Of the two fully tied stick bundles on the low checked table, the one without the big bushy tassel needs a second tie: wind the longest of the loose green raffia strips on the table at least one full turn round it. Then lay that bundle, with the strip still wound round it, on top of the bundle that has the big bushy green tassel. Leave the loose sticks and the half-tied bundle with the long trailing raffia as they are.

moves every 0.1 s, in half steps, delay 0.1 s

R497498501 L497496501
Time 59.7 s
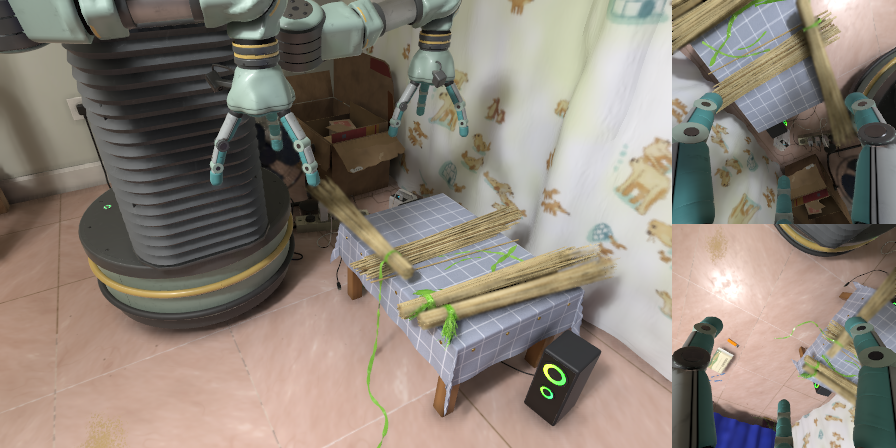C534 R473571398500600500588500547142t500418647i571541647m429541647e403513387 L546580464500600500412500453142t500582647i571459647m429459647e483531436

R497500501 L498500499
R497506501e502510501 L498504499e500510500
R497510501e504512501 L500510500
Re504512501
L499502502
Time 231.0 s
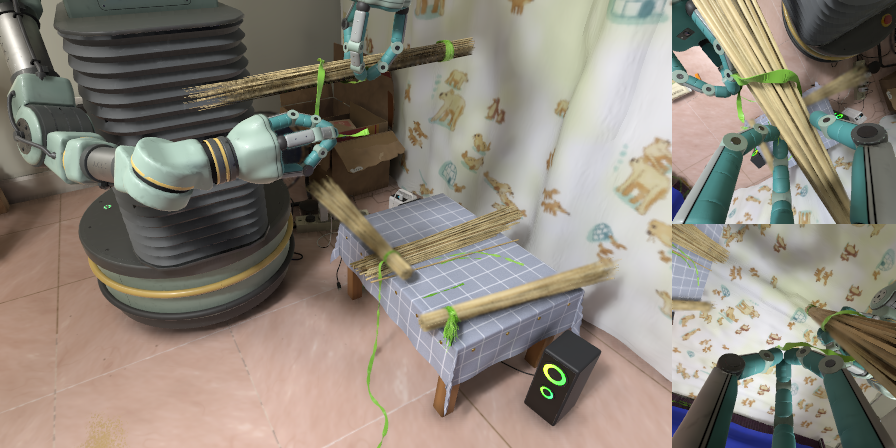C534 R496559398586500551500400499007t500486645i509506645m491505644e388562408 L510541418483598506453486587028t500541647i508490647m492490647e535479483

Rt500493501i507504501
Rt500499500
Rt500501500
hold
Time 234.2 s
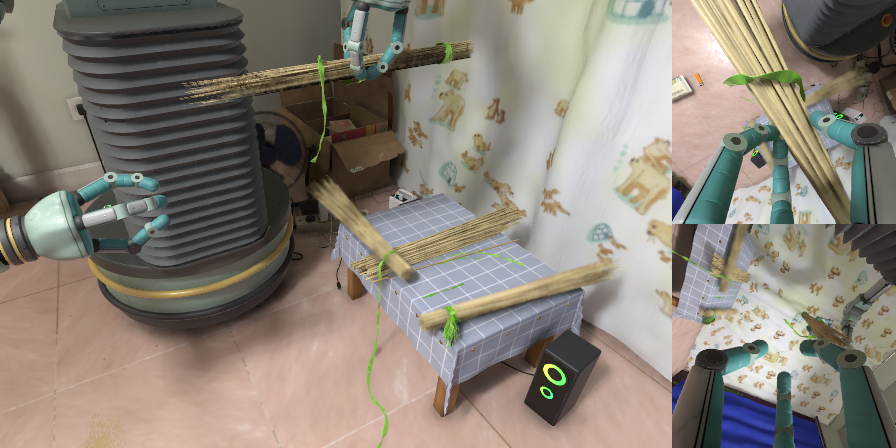C534 R435576377586500551500400499042t500471647i525515647m475514647e343565403 L510541418482598506453486587028t500541647i508490647m492490647e535479484

hold
hold
hold
hold
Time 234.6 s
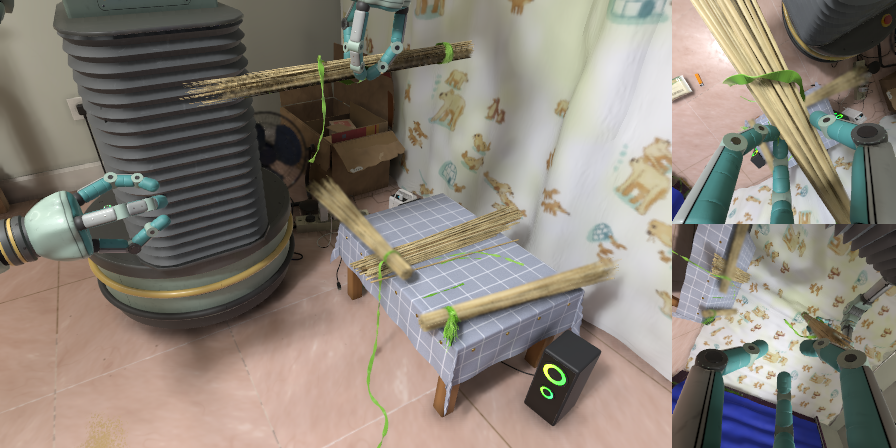C534 R435576377586500551500400499042t500471647i525515647m475514647e343565403 L510541418483598506453486587028t500541647i508490647m492490647e535479483

hold
hold
hold
hold
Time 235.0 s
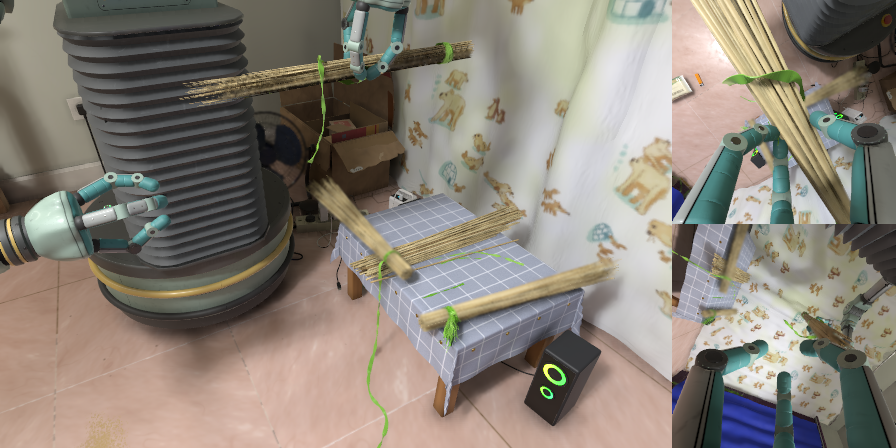C534 R435576377586500551500400499042t500471647i525515647m475514647e343565403 L510541418483598506453486587028t500541647i508490647m492490647e535479483

hold
hold
hold
hold
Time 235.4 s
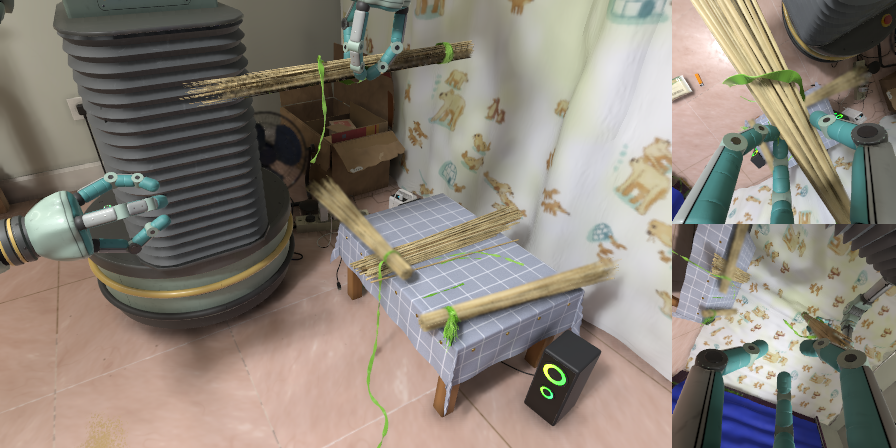C534 R435576377586500551500400499042t500471647i525515647m475514647e343565403 L510541418483598506453486587028t500541647i508490647m492490647e535479484

hold
hold
L501496503500494500500
L504496501500488500500
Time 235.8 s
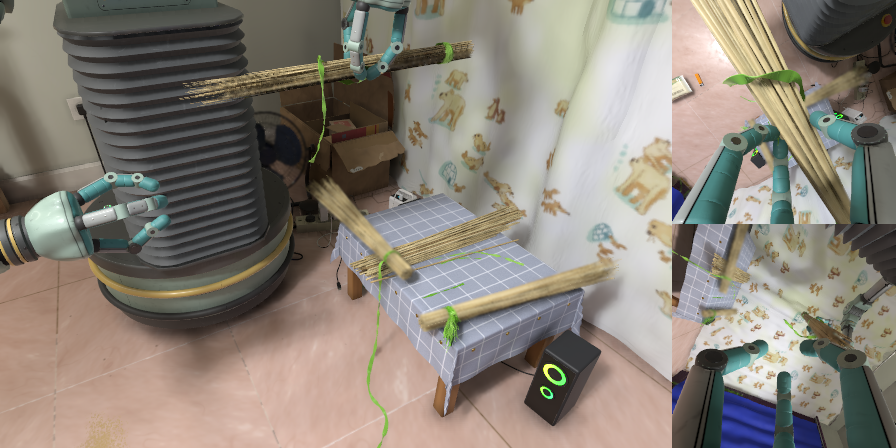C534 R435576377586500551500400499042t500471647i525515647m475514647e343565403 L510541418482598506453486587028t500541647i508490647m492490647e535479484

L508498501500478500500
L510498501500470500500
L513498500502460501500
L515498501502454501500
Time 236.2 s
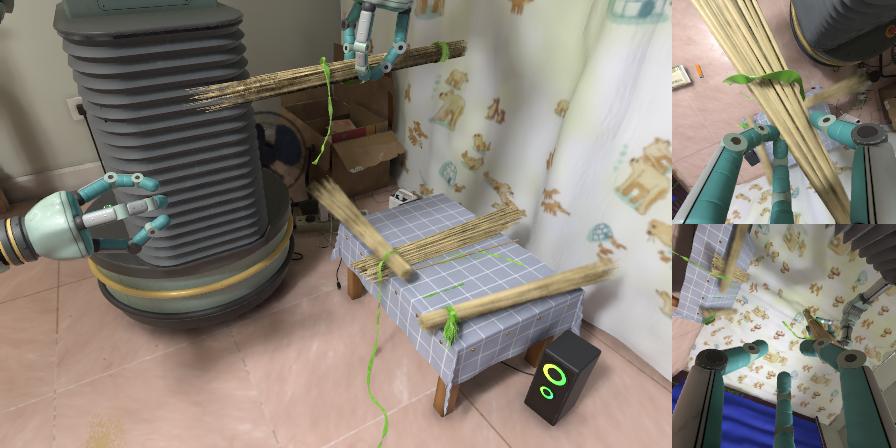C534 R435576377586500551500400499042t500471647i525515647m475514647e343565403 L511541418482598504443486581028t500541647i508490647m492490647e536480485

L517498499501450503500
L519500500501448503500
L519500500499448502500
L518498502499446502500
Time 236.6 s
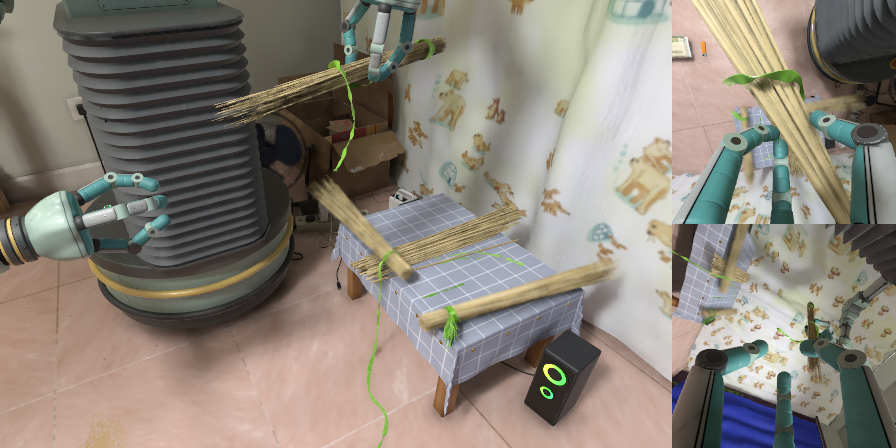C534 R435576377586500551500400499042t500471647i525515647m475514647e343565403 L514541418480598500424484563028t500541647i508490647m492490647e537482487

L518498502500446500500
L518498502501448503500
L519500500501448503500
L520500498501448503500
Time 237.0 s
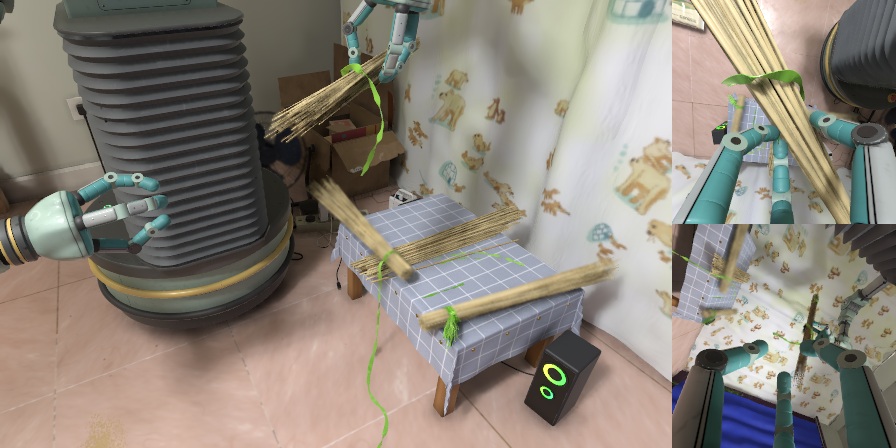C534 R435576377586500551500400499042t500471647i525515647m475514647e343565403 L517542418480598494409484538028t500541647i508490647m492490647e538484491

L520502498501448503500
L520504496499448502500
L523508495499448504500
L526512492496448505500
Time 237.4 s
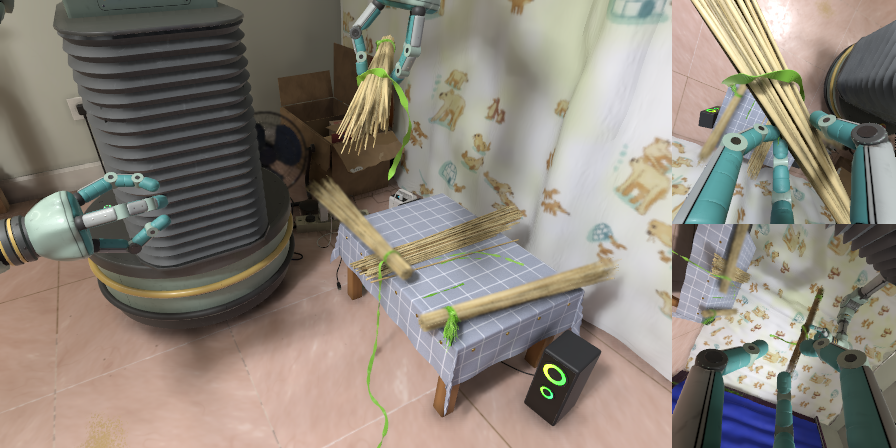C534 R435576377586500551500400499042t500471647i525515647m475514647e343565403 L520543417481598489402482510028t500541647i508490647m492490647e539486493

L528514491496448505500
L528514491496446505500
L528514491496446505500
L527514490496448507500
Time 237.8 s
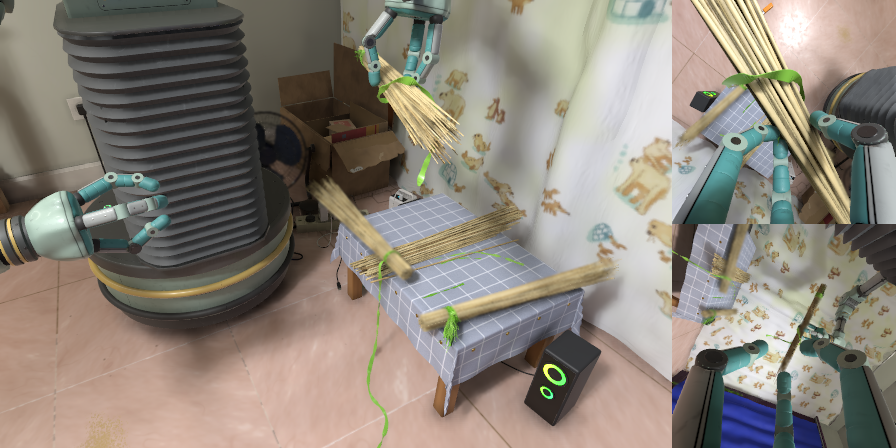C534 R435576377586500551500400499042t500471647i525515647m475514647e343565403 L525545415483597482404479482028t500541647i508490647m492490647e540489496

L527516488496448507500
L529516489496448507500
L528516491496448505500
L528514491496448505500
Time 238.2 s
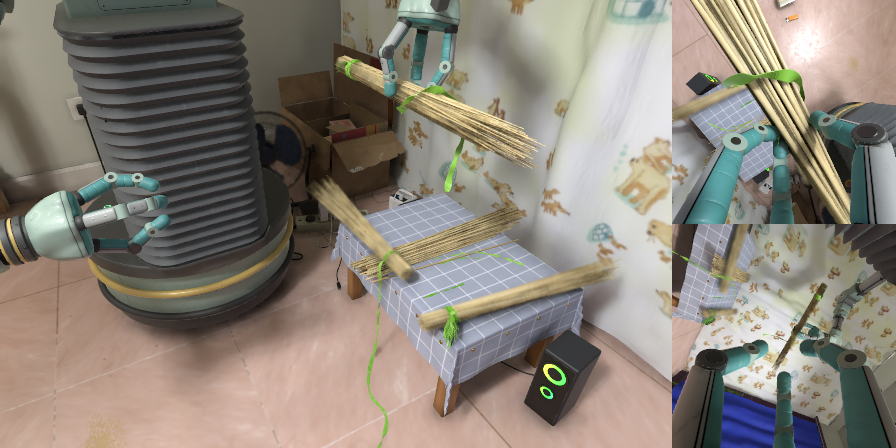C534 R435576377586500551500400499042t500471647i525515647m475514647e343565403 L530549413485596476414475456028t500541647i508490647m492490647e540492498

L527514490496448505500
L529516489494448506500
L530518487494448506500
L531522483492448506500
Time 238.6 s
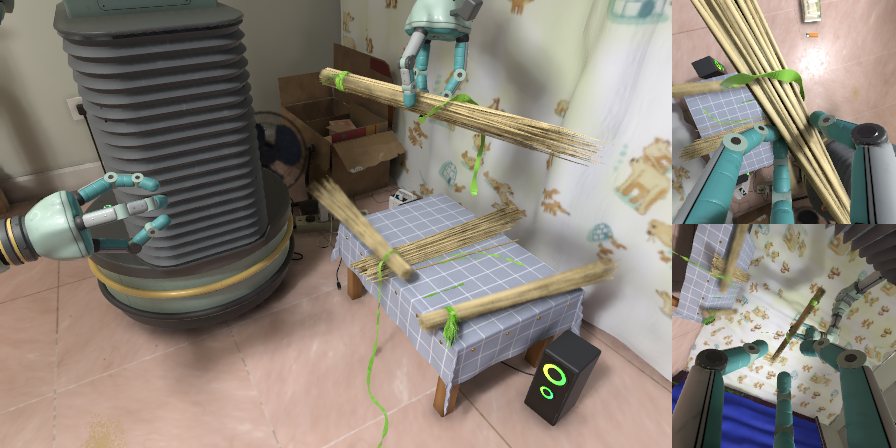C534 R435576377586500551500400499042t500471647i525515647m475514647e343565403 L535552411490595470431472434028t500541647i508490647m492490647e541495499

L532530479492448506500e499518496
L534536473490448505500
L536544468488450504500
L539548465486450504500
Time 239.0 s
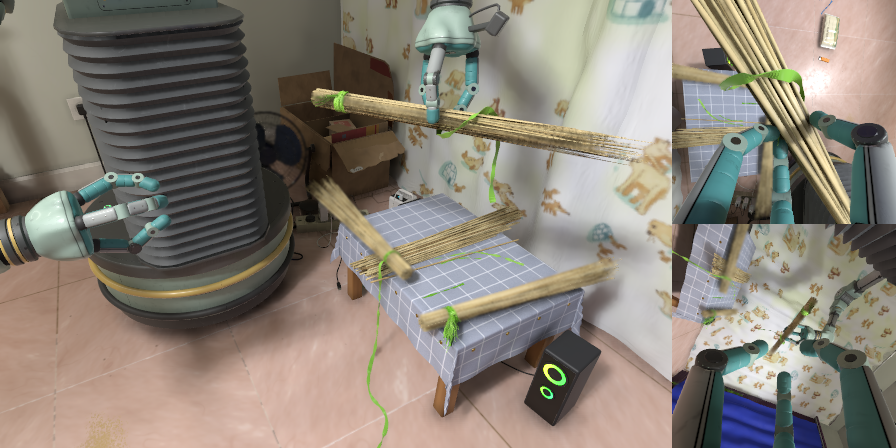C534 R435576377586500551500400499042t500471647i525515647m475514647e343565403 L540557407497593464453466418028t500541647i508490647m492490647e541498500

L540552463484450503500
L541554461482450504500
L541554461482450504500
L541556459482450504500
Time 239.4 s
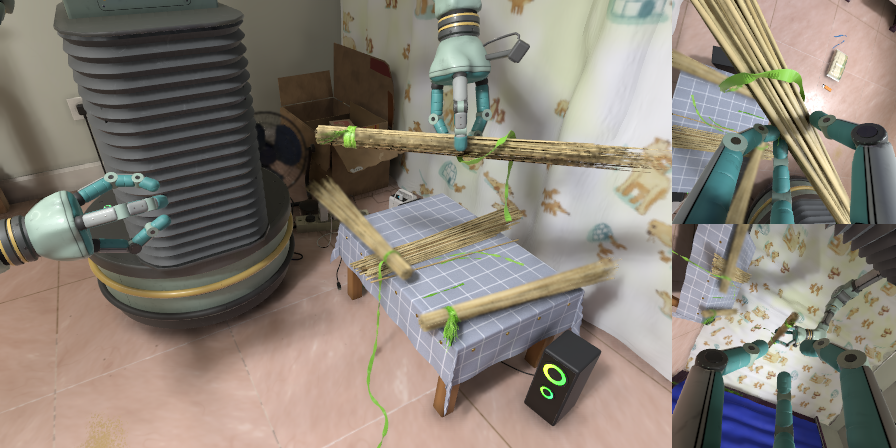C534 R435576377586500551500400499042t500471647i525515647m475514647e343565403 L547566401505590456478458412028t500541647i508490647m492490647e540504497

L543562453480450502500
L546568446478452501500
L549580436475454498500
L553588429472458497500
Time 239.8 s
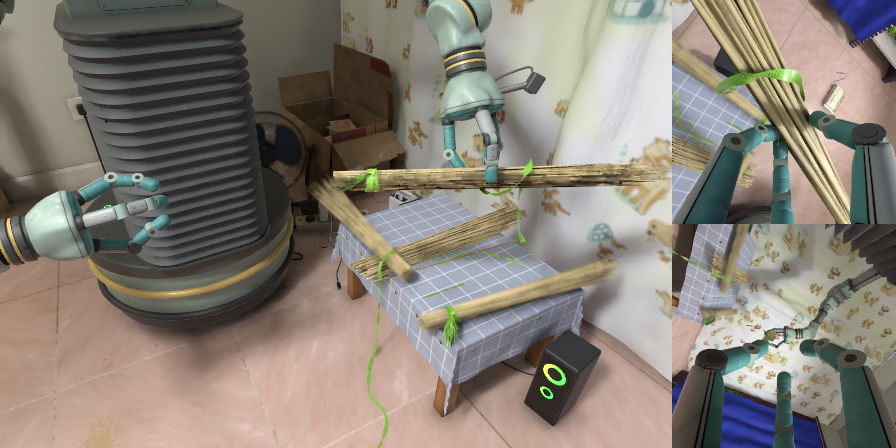C534 R435576377586500551500400499042t500471647i525515647m475514647e343565403 L555577393517585450502449414028t500541647i508490647m492490647e538512492

L553594423470464494500
L554596421469470492500
L548588427473476491500
L540576437477480492500
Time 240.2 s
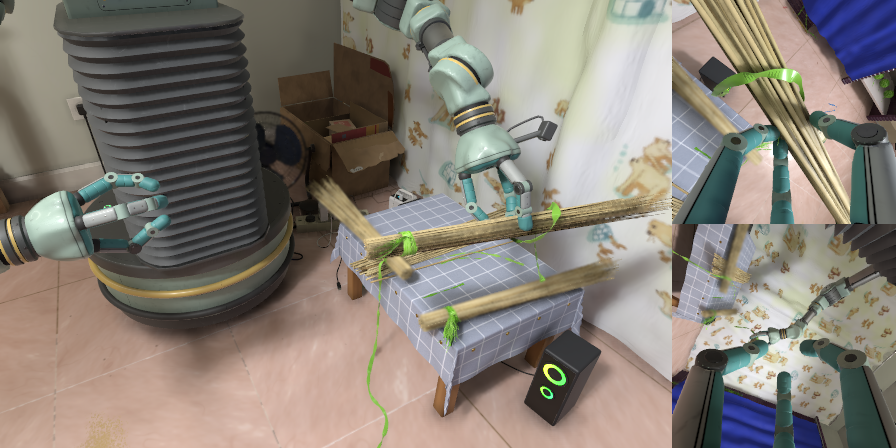C534 R435576377586500551500400499042t500471647i525515647m475514647e343565403 L564592380529576442517436425028t500541647i508490647m492490647e532524482

L530556455482484492500
L521538469487488494500
L512522483491492495500
hold
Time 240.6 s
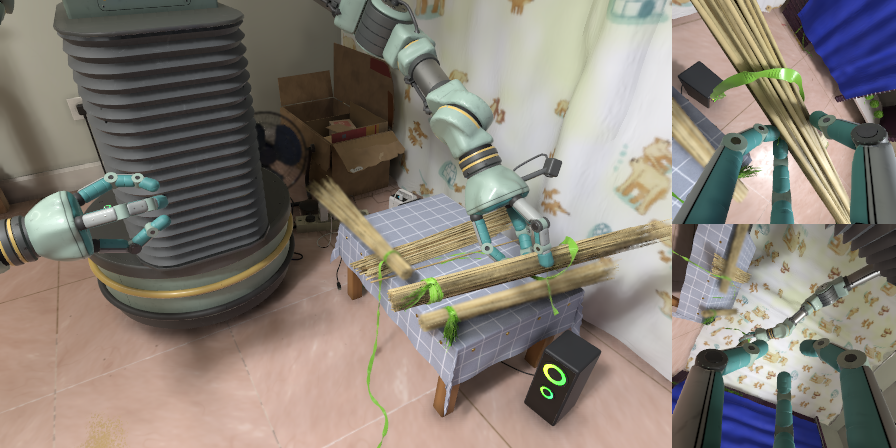C534 R435576377586500551500400499042t500471647i525515647m475514647e343565403 L570601373537569438521429433028t500541647i508490647m492490647e522534470

hold
hold
hold
hold
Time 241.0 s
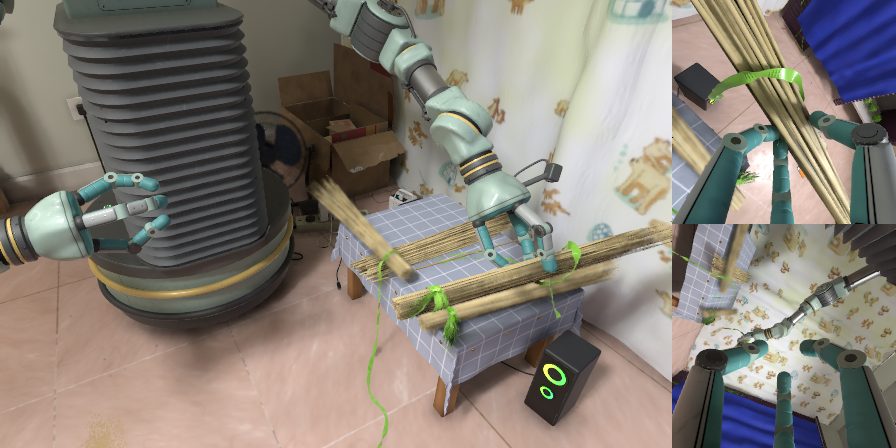C534 R435576377586500551500400499042t500471647i525515647m475514647e343565403 L570602372538568438522428434028t500541647i508490647m492490647e520536468

hold
hold
L497492501
hold
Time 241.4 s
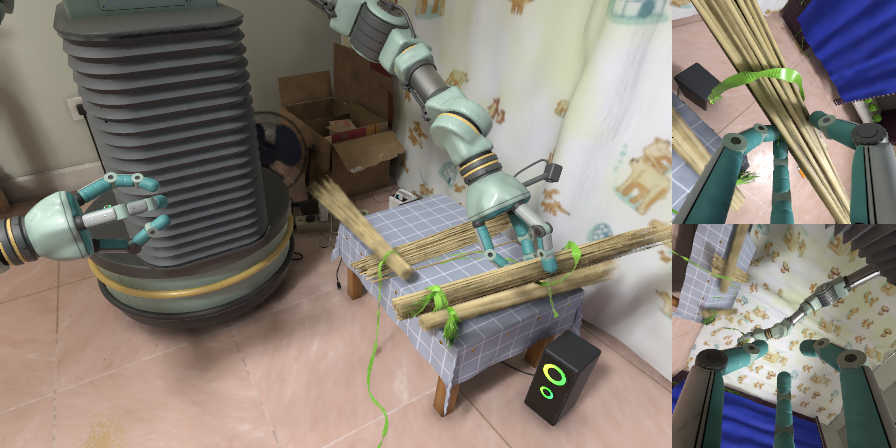C534 R435576377586500551500400499042t500471647i525515647m475514647e343565403 L570602372538568438521428434028t500541647i508490647m492490647e519536468

hold
hold
L494504504
L494514506
L492530512498500499500
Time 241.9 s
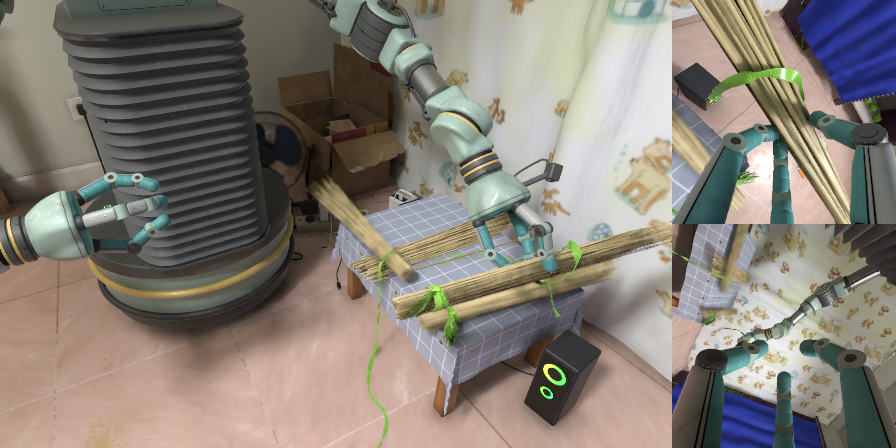C534 R435576377586500551500400499042t500471647i525515647m475514647e343565403 L570602372538568438521428434028t500541647i508490647m492490647e520536468

L491540514
L492546518496500499500
L490548518
L489548521
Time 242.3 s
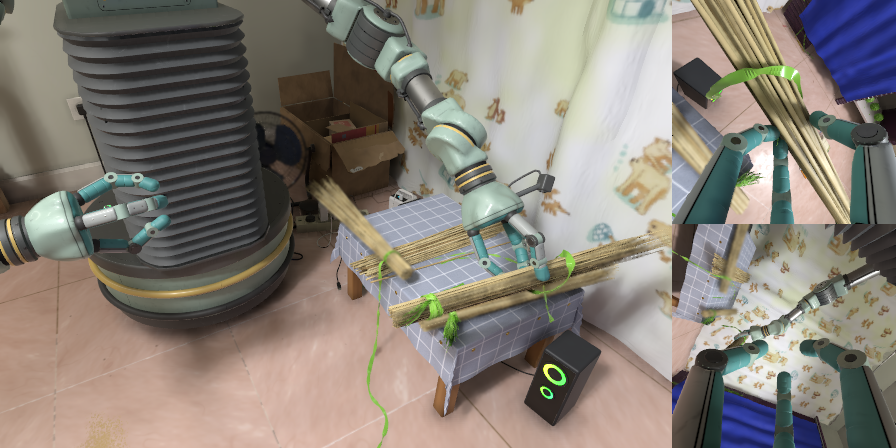C534 R435576377586500551500400499042t500471647i525515647m475514647e343565403 L569608373538568437521427435028t500541647i508490647m492490647e517539468

L486546523
L485546527
L484544528
L482544530504500501500
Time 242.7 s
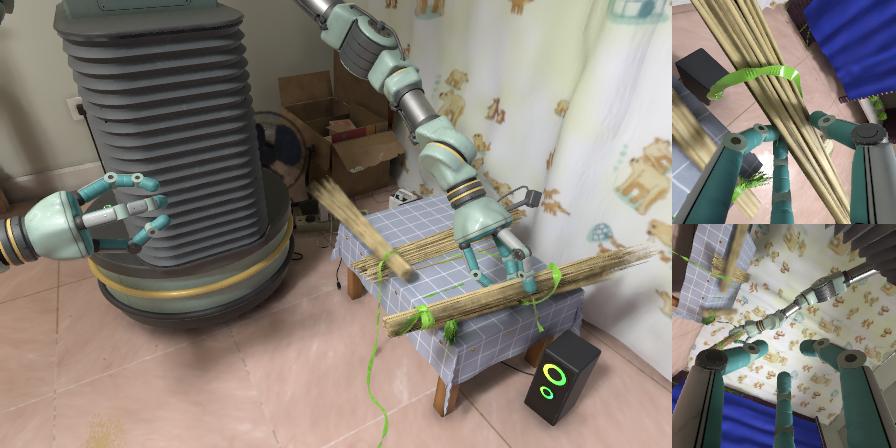C534 R435576377586500551500400499042t500471647i525515647m475514647e343565403 L568617376538567436521427435028t500541647i508490647m492490647e514544468

L484540530506500502500
L482540534508500503500
L482538536509500503500
L479536537511498504500
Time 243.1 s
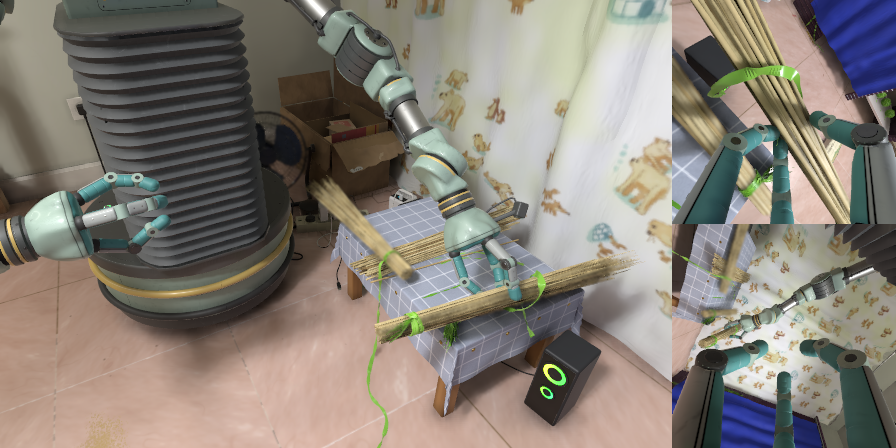C534 R435576377586500551500400499042t500471647i525515647m475514647e343565403 L566625381538569438522429434028t500541647i508490647m492490647e512547469

L479532537513498504500
L480522533517498506500
L483512532521500507500
L485504531525500508500
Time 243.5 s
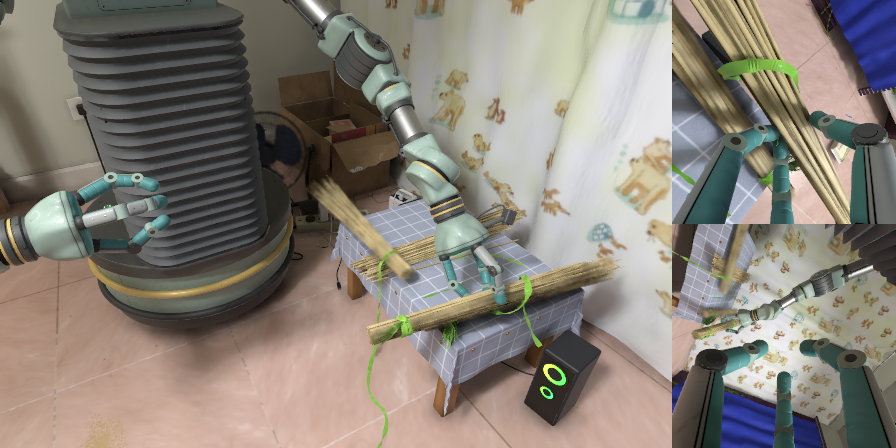C534 R435576377586500551500400499042t500471647i525515647m475514647e343565403 L563631386536574443524434429028t500541647i508490647m492490647e513549472

L486498529525500508500
L486496529525498508500
L484498528525498508500
L485498527523498508500
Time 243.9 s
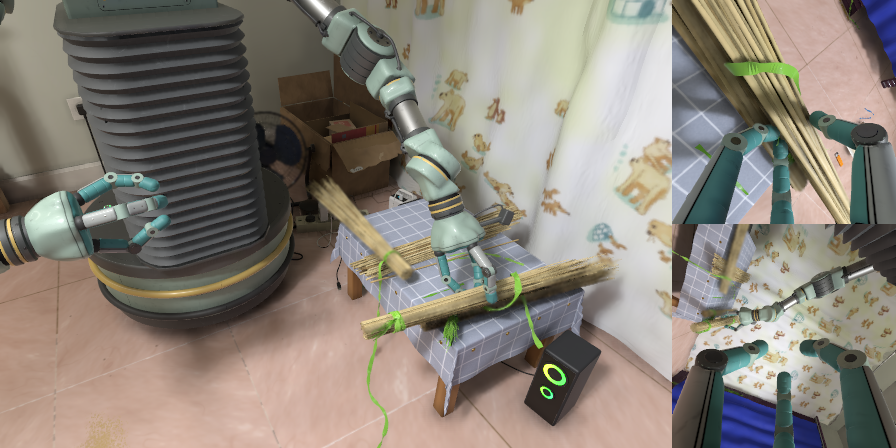C534 R435576377586500551500400499042t500471647i525515647m475514647e343565403 L561633391533582454527445421028t500541647i508490647m492490647e515547473

L489498521521500507500
L492500516517500506500
L494502511515500505500
L494500504511500504500
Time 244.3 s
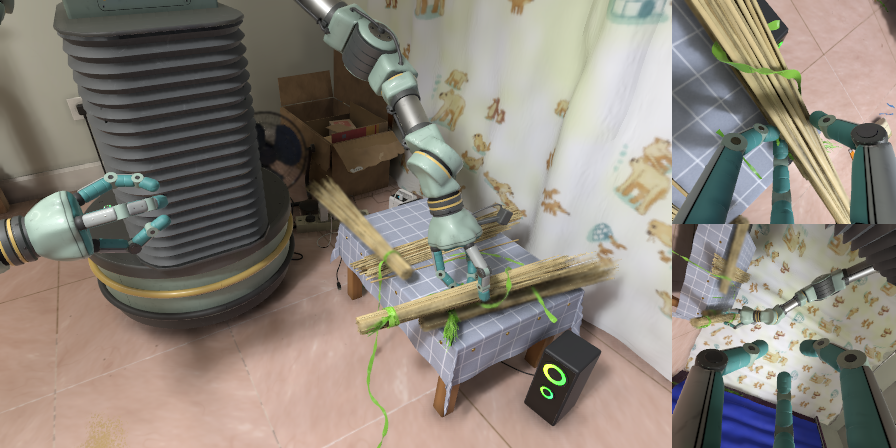C534 R435576377586500551500400499042t500471647i525515647m475514647e343565403 L559633395530589464529456415028t500541647i508490647m492490647e516545471

L495500503508500503500
hold
hold
hold
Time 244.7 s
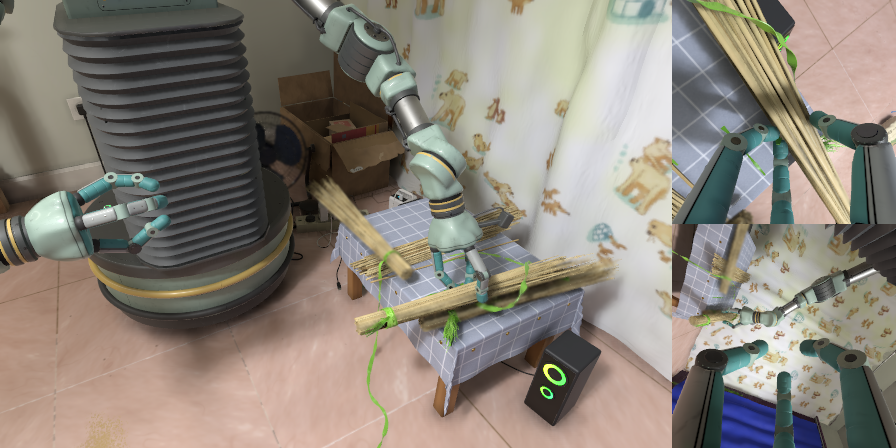C534 R435576377586500551500400499042t500471647i525515647m475514647e343565403 L558634396528591469530461413028t500541647i508490647m492490647e513544467

hold
hold
hold
L499496502
